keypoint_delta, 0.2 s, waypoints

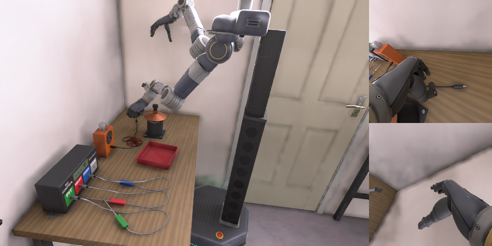R -131 107 1334, -9 93 35, -97 -17 20, 96, tips 15 -12 123, 21 106 124, 4 106 125, -13 107 122, -28 104 102. L -265 566 1160, -12 98 16, 80 0 60, 11, tips 17 -29 106, 17 -65 107, 7 -44 74, -10 -40 66, -22 -39 59. Base. Camera 629, 3 45 89, 100 -7 0

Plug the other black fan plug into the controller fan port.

R500500500 L494517534503500502506500514t500500500i500500500m500500500r500500500l501500499
